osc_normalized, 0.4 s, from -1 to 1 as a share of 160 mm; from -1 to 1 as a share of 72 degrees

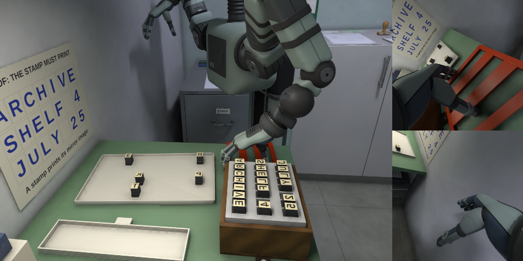R 282 -140 251, 0 0 -100, 100 0 0, 81, tips 13 -10 103, 18 89 104, 3 90 105, -11 90 102. L 231 387 9, 1 -4 -100, -89 46 -2, 81, tips 13 12 102, 18 -90 104, 3 -91 103, -11 -89 102. Base. Camera 547 906 425, -30 -83 -47, -93 37 -5

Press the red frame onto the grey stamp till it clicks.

[0.003, 0.003, 0.000, 0.000, 0.000, 0.000, -1.00, 0.000, 0.000, 0.000, 0.000, 0.000, 0.000, 0.000, 0.000, 0.000, 0.000, 0.000, 0.000, 0.001, 0.001, 0.197, 0.000, 0.000, 0.000, -0.85, -0.007, 0.006, -0.004, 0.003, 0.006, -0.002, 0.000, 0.000, 0.000, 0.000, 0.000, 0.000, 0.000, 0.000, 0.000]
